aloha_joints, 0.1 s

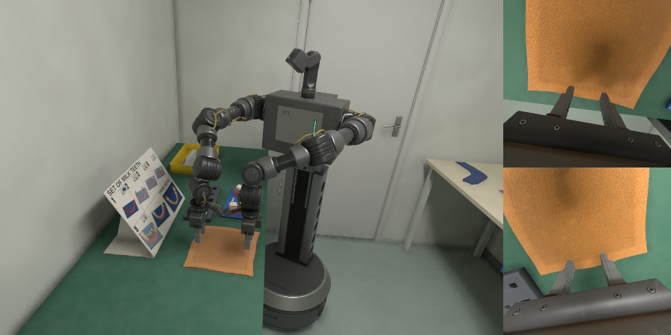R joints 93 5 -128 56 -59 22 35, 648 -164 850, 0 0 -100, 93 36 0, 48. L joints 92 -7 -120 63 -63 16 94, 579 12 850, 0 0 -100, -93 -36 0, 48. Torso joints 741. Base. Camera 1385 422 1588, -80 -42 -43, -48 87 6
[1.614, -0.124, -2.103, 1.095, -1.101, 0.277, 1.637, 0.43, 1.629, 0.093, -2.233, 0.984, -1.030, 0.392, 0.611, 0.44, 0.741, 0.000, 0.000, 0.000]

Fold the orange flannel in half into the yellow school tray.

[1.570, -0.135, -2.122, 1.056, -1.078, 0.260, 1.620, 0.43, 1.587, 0.081, -2.243, 0.945, -1.007, 0.381, 0.600, 0.44, 0.741, 0.000, 0.000, 0.000]
